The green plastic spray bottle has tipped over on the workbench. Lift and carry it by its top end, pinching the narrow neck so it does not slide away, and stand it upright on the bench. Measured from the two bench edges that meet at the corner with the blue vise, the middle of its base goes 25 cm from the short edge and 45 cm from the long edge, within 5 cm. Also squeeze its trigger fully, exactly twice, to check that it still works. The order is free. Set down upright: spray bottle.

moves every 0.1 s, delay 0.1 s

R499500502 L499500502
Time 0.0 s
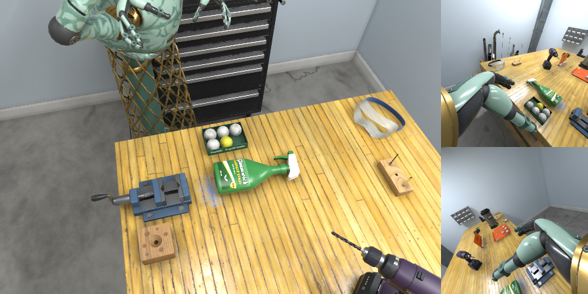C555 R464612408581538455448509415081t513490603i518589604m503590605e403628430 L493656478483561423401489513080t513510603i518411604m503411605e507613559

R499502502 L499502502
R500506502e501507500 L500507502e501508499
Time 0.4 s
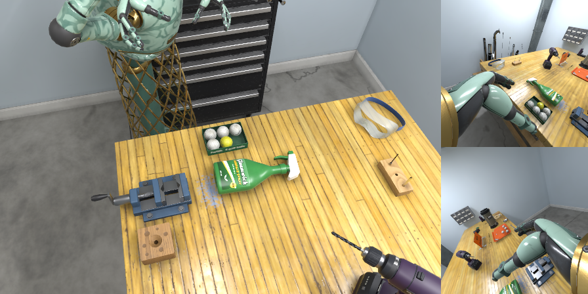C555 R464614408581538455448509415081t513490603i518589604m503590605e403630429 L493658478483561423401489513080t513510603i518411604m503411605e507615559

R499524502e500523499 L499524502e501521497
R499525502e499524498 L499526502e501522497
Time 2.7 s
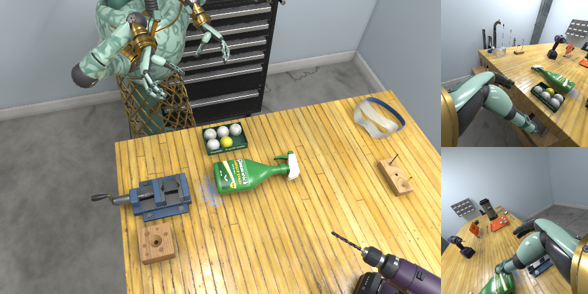C555 R472653406582541459453505412067t513499605i518578606m503579605e405665428 L493691478483561423401489513080t513510603i518411604m503411605e507648559

R538532491496490507500t500505500i500498500m500498500
R538532491495490506500t501519498i500489499m500494499
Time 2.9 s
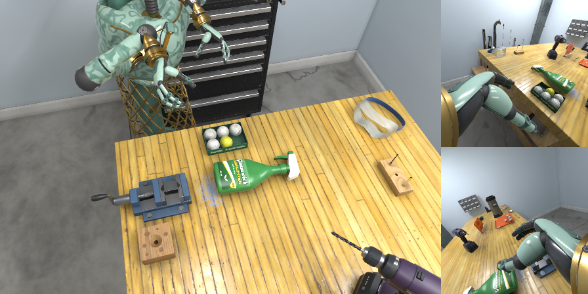C555 R480660403582544464460500408055t513505605i518572606m503573605e407667426 L493691478483561423401489513080t513510603i518411604m503411605e507648559

R537533491495490506500t500501500i500499500m500499500
R537534492496490507500t501516498i500489499m500492499
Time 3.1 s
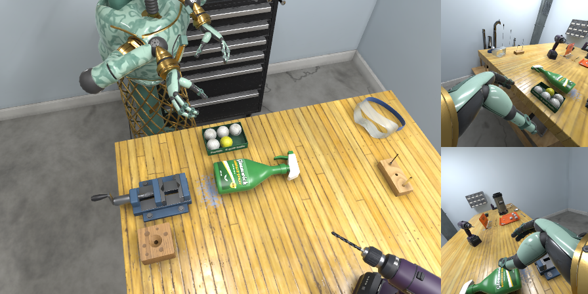C555 R489667401582547468467494406048t513510604i518570606m503571605e411668425 L493691478483561423401489513080t513510603i518411604m503411605e507648559

R537534492496490507500t500496500i500501500m500497500
R537534492496489506500
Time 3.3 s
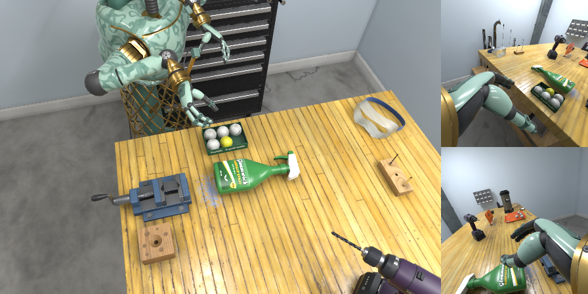C555 R497675398582551473474490404039t513515604i518566605m503568605e415669424 L493691478483561423401489513080t513510603i518411604m503411605e507648559

R537534492496489506500t499493501
R537534492495490507500
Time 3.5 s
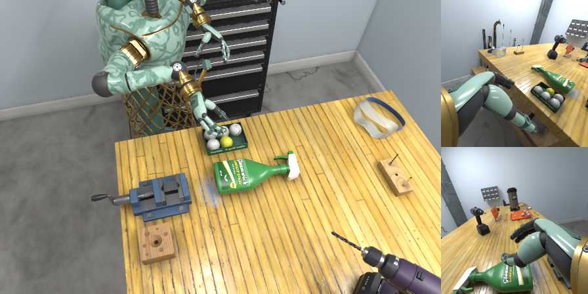C555 R506683396581554478483486402037t513516604i518565605m503566605e420669424 L493691478483561423401489513080t513510603i518411604m503411605e507648559

R536535492495490507500
R535535493495490506500
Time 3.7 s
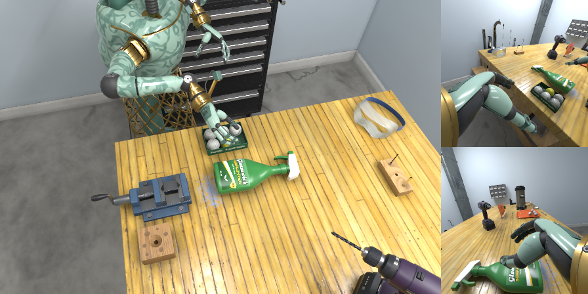C555 R514691394579558482491482402041t513512604i518566605m503566605e426670423 L493691478483561423401489513080t513510603i518411604m503411605e507648559

R533534493496490506500e533516503
R530530494496491506500
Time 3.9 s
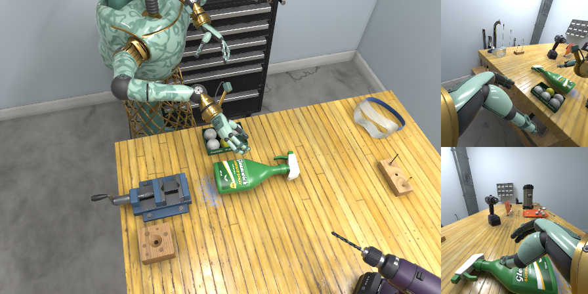C555 R522699392577562486500479402042t513512605i518566605m503566605e433672424 L493691478483561423401489513080t513510603i518411604m503411605e507648559

R525526495496492505500
R520521497497494503500
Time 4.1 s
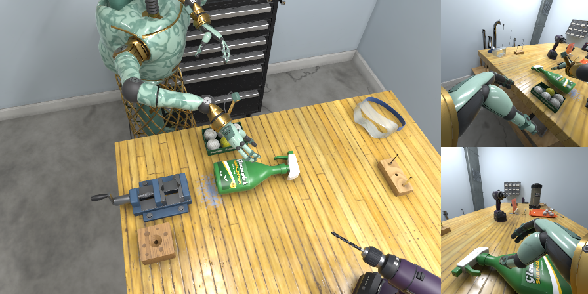C555 R529706391575565490508476403042t513512605i518566605m503566605e439676425 L493691478483561423401489513080t513510603i518411604m503411605e507648559

R515517498498495502500
R508509500
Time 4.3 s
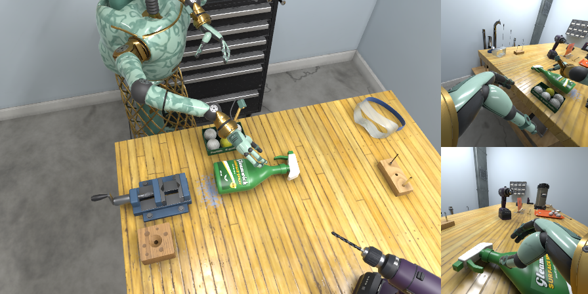C555 R534711389574567492513475404042t513512605i518566605m503566605e444678426 L494691478483561423401489513080t513510603i518411604m503411605e507648559

R502502501
R499499502499500500500
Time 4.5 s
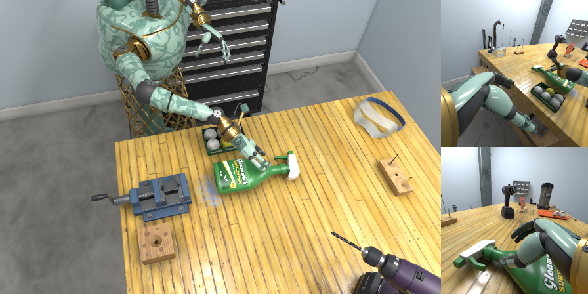C555 R536714389573568494516474405042t513512605i518566605m503566605e447680427 L494691478483561423401489513080t513510603i518411604m503411605e507648559

hold
R500500501
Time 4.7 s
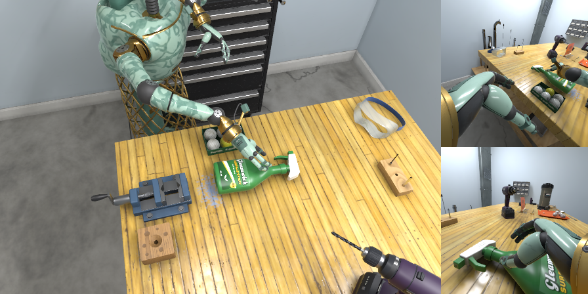C555 R536714389573568494516474405042t513512605i518566605m503566605e447680427 L493691478483561423401489513080t513510603i518411604m503411605e507648559

R505506500
R510513499
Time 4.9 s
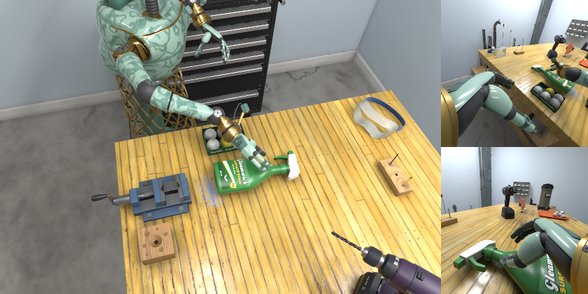C555 R536714389573568493516474405042t513512605i518566605m503566605e447680427 L493691478483561423401489513080t513510603i518411604m503411605e507648559

R511516498
R510516499
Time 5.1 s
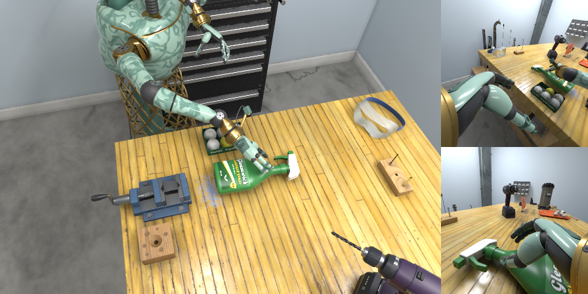C555 R540718388573568494516474405042t513512605i518566605m503566605e452684429 L493691478483561423401489513080t513510603i518411604m503411605e507648559

R508515500
R506514501
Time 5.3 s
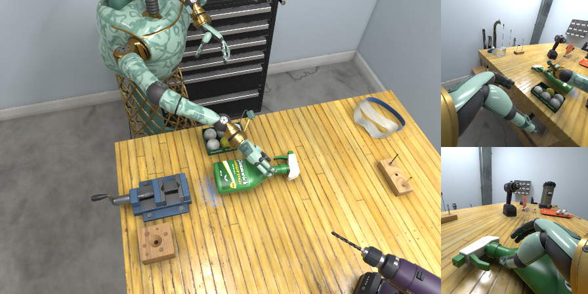C555 R542721387573568494516474405042t513512605i518566605m503566605e454686430 L494691478483561423401489513080t513510603i518411604m503411605e507648559

R504514501
R503512501
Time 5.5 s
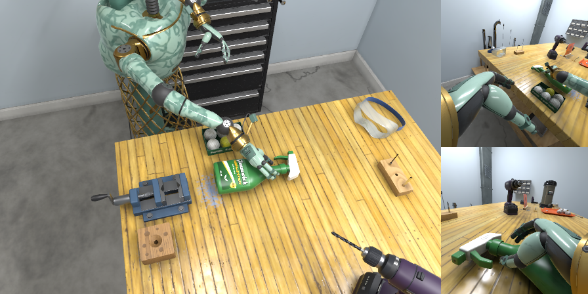C555 R544724387573568494516474405042t513512605i518566605m503566605e457689432 L493691478483561423401489513080t513510603i518411604m503411605e507648559

R501507502
hold
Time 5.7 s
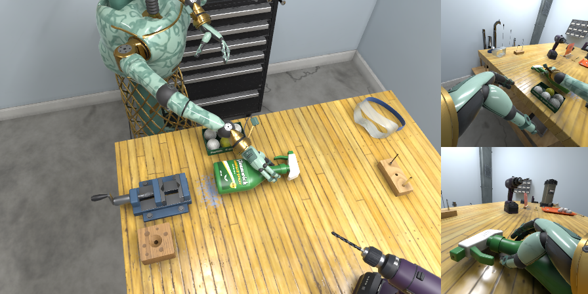C555 R545727386573568494516474405042t513512605i518566605m503566605e460692435 L493691478483561423401489513080t513510603i518411604m503411605e507648559

hold
Rt500506500i500496500m500496500
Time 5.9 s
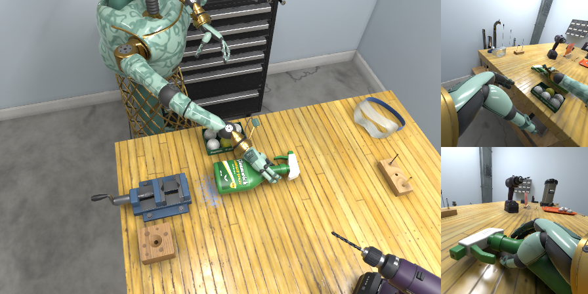C555 R545728386573568493516474405042t513512605i518566605m503566605e460693435 L493691478483561423401489513080t513510603i518411604m503411605e507648559

Ri500495500
Rt500506500i500495500m500496500
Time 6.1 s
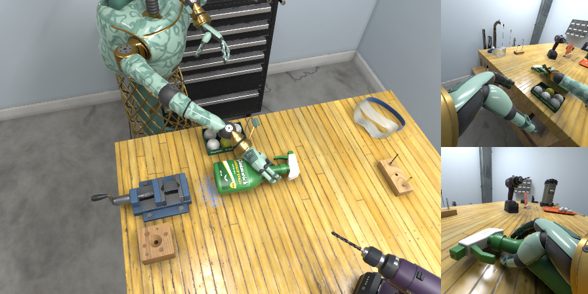C555 R545728386573568493516474405038t513514605i518565605m503564605e460693435 L493691478483561423401489513080t513510603i518411604m503411605e507648559

Rt500505500i500495500m500496500
Rt500505500i500495500m500496501
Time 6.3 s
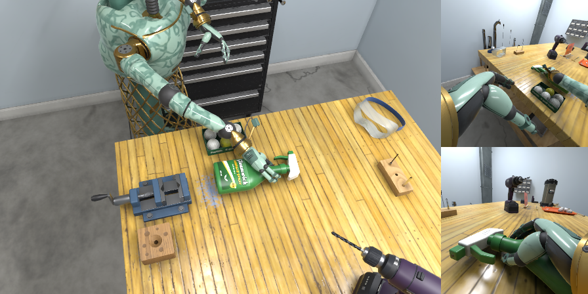C555 R545728386573568493516474405032t513518605i518562605m503562605e460693435 L493691478483561423401489513080t513510603i518411604m503411605e507648559

Rt500505500i500495500m500496501
Rt500500499i500495500m500495500
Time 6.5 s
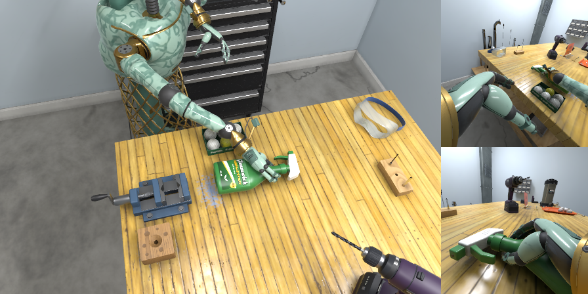C555 R545728386573568493516474405027t513520605i518559605m504560605e460693435 L493691478483561423401489513080t513510603i518411604m503411605e507648559

Rt500499500i500495500m500494500
Ri500500499m500494500
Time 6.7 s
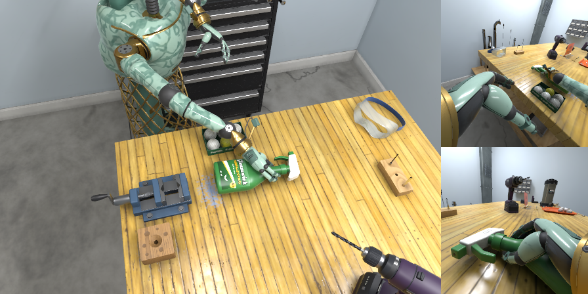C555 R545728386573568493516474405024t512520605i518557606m504557606e460693435 L493691478483561423401489513080t513510603i518411604m503411605e507648559

Ri500501500m500495500
Rm500494500
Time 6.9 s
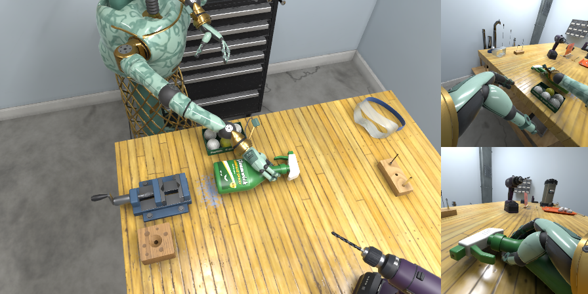C555 R545728386573568493516474405023t512519605i518556605m504553606e460693435 L493691478483561423401489513080t513510603i518411604m503411605e507648559

Rm500494500
Rm500494500
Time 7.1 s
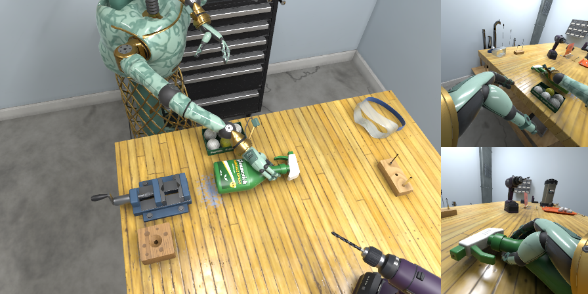C555 R545728386573568493516474405022t512519605i518557605m504550606e460693435 L493691478483561423401489513080t513510603i518411604m503411605e507648559

Rt501506499i500497499m500498499
Rt501512498i500494499m500498498
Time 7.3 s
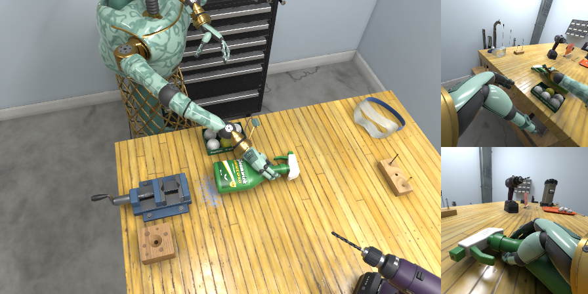C555 R545728386573568493516474405021t512518605i518557606m503547606e460693435 L493691478483561423401489513080t513510603i518411604m503411605e507648559

Rt501514497i500493498
Rt501513497i500493498m500497498
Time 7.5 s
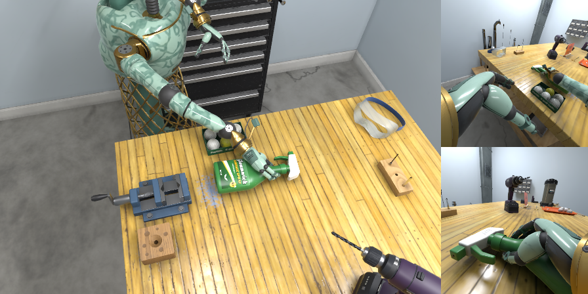C555 R545728386573568493516474405018t513521605i518555605m503548605e460693435 L494691478483561423401489513080t513510603i518411604m503411605e507648559

Rt501513496i499492497m500495497
R496498504t502515495i499490497
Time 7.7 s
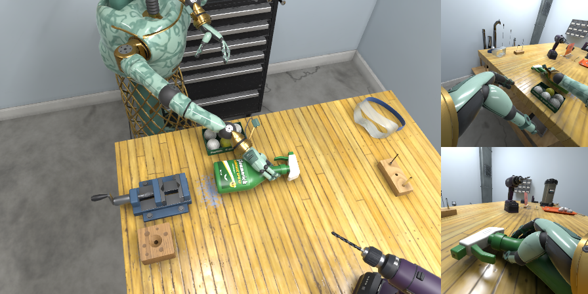C555 R545728386573568493516474405016t512522604i518555605m503548605e460693435 L494691478483561423401489513080t513510603i518411604m503411605e507648559

hold
Rt502516496i500490497m501495498
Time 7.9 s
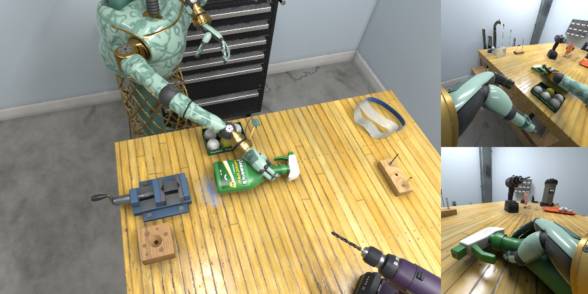C555 R546728386573568493516474405015t512523604i517555605m503547604e460693435 L494691478483561423401489513080t513510603i518411604m503411605e507648559

Rt502515496
hold
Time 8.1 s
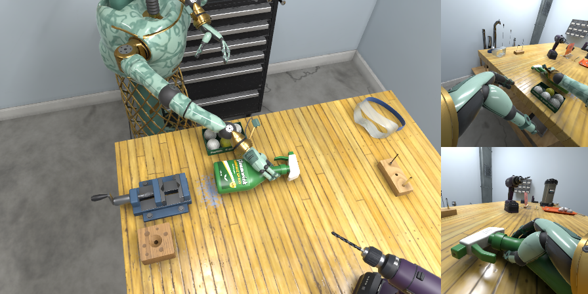C555 R546728386573568493516474405015t512523604i517555605m503547605e460693435 L493691478483561423401489513080t513510603i518411604m503411605e507648559

R495492504501501499500
R494481504503503497500
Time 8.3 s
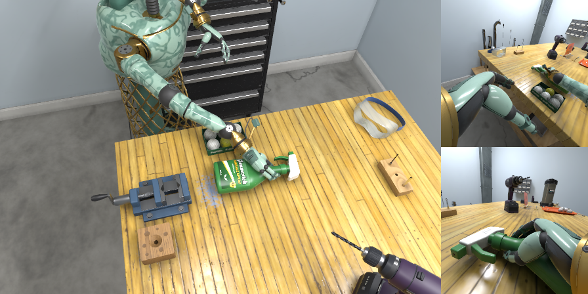C555 R545727386573568493516474405015t512523604i518555605m504547605e460692435 L493691478483561423401489513080t513510603i518411604m503411605e507648559

R490470503506504494500
R486462503507504491500t502516495i499489497
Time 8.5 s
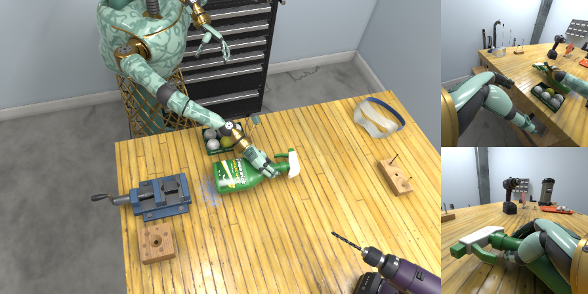C555 R545722386575566493512476404015t512523604i518554605m504547605e459690434 L494691478483561423401489513080t513510603i518411604m503411605e507648559

R481457502507503489500t502518494i499488496m500494497
R476457501508501489500t503521494i499487496m500493497
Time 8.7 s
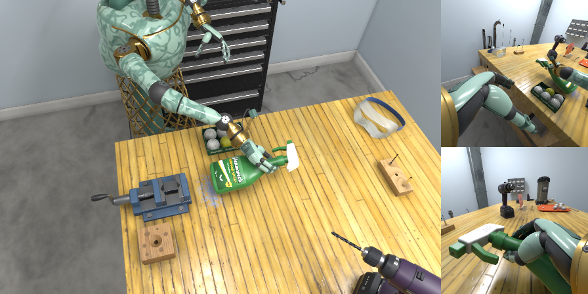C555 R541711385581558495507482402014t511524604i517554605m504547605e451682429 L493691478483561423401489513080t513510603i518411604m503411605e507648559

R472461500508500489500t504521493i500487495m500492496e468488485
R468465499508499489500i500487496
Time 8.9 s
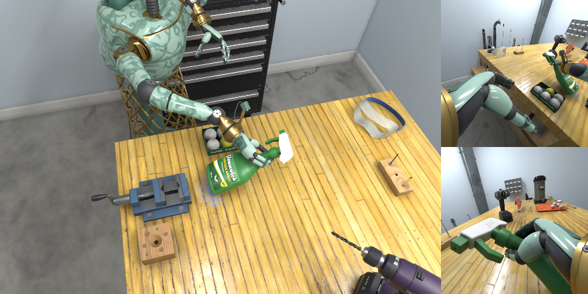C555 R537704385585553497506486401004t512531602i517550604m504544603e447679427 L493691478483561423401489513080t513510603i518411604m503411605e507648559

R465470498508497490500t503513495m500495498
R462474497507496490500i500489496
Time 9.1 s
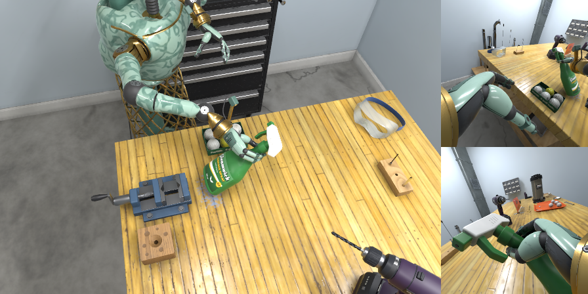C555 R530696384589546501505492400001t512532602i517549603m504543603e438677424 L493691478483561423401489513080t513510603i518411604m503411605e507648559

R462479497506497490500i500489496
R466484498504497490500t503514495
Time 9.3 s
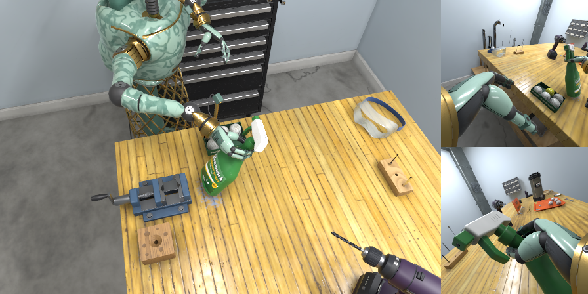C555 R521691383592538505508496400000t512532602i518547603m503542603e428677422 L493691478483561423401489513080t513510603i518411604m503411605e507648559

R473485499503496491500
R480480500503497492500
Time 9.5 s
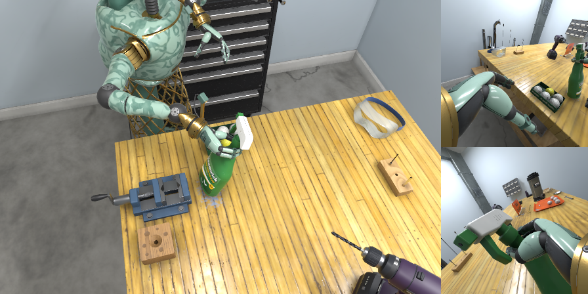C555 R513687382595530509510499401000t512534602i518545602m503542603e417679421 L493691478483561423401489513080t513510603i518411604m503411605e507648559

R487475502502499493500m501495499
R494470503501501495500m501495499 L500500503
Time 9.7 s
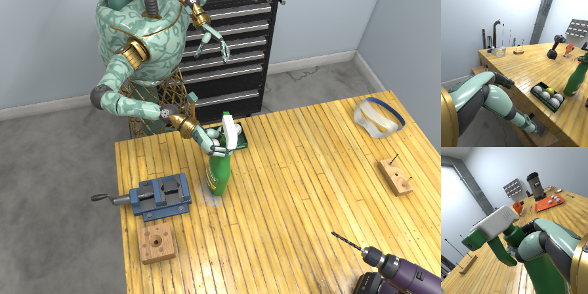C555 R510683382596525511511500401000t512535601i518544602m503541603e415679421 L493691478483561423401489513080t513510603i518411604m503411605e507648559

R502469504500503497500m500494498
R509468505499504499500t503511496i499494498m500494497
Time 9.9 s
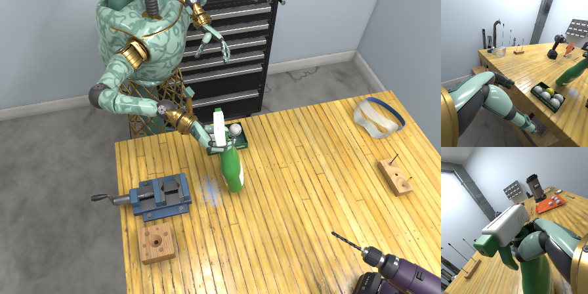C555 R510676382597522510510501400000t512535601i518543602m504540604e414678421 L494691478483561423401489513080t513510603i518411604m503411605e507648560

R516471505499505500500t503512496i499493498m500496498
R525476506500506500500i499492497
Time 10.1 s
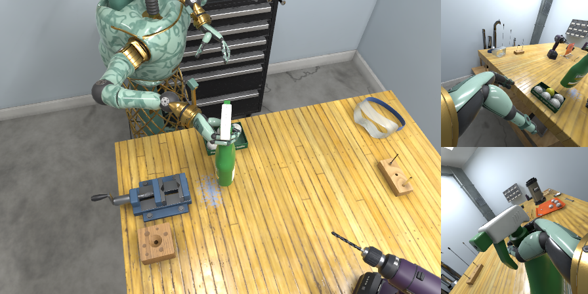C555 R513670382598521506506500400000t512535601i517543602m504539603e417674422 L494691478483561423401489513080t513510603i518411604m503411605e507648559

R532485507500506501500t503513495m500496498
R536495508499506501500
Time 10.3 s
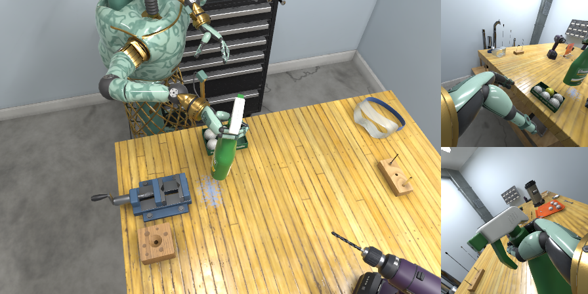C555 R519666383598521502502501400000t512535602i517543602m504539603e423670423 L493691478483561423401489513080t513510603i518411604m503411605e507648559

R535503507499505500500i500491497e541502509
R530509506500504500500t503514494
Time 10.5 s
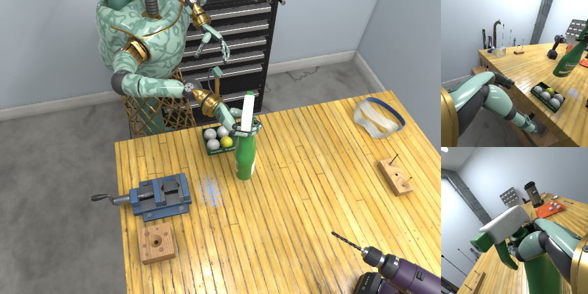C555 R528665384598521498498500400000t512535602i516543602m503539603e432668425 L494691478483561423401489513080t513510603i518411604m503411605e507648559

R522514506i500491496m501496498
R515515506499502500500
